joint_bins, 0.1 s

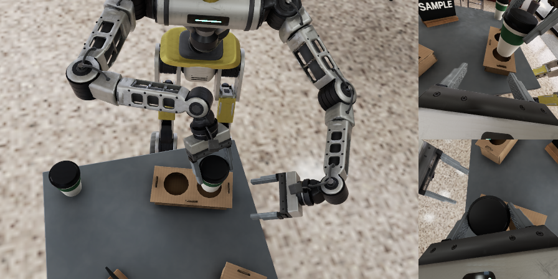R joints 88 19 -84 98 -116 75 52, 511 30 158, 47 26 -84, 48 -88 0, 81. L joints 69 35 -65 53 -53 81 -84, 563 148 108, -6 -85 -53, -100 6 2, 90. Torso joints 407. Base. Camera 946 -73 1085, -50 8 -86, 0 100 9

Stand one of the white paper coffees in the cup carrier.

125 128 126 128 125 126 129 183 128 128 128 128 128 128 128 208 128 128 128 128
